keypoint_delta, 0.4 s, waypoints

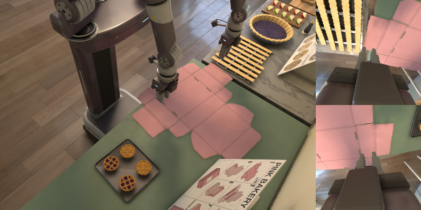R 72 753 586, -1 100 1, -70 0 -72, 23. L 367 764 869, -1 100 1, -69 0 -72, 17. Base. Camera 876, 6 81 58, 100 -7 0

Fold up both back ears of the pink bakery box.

R523559411486500483516500517 L534549404511500512490500486 B500500500
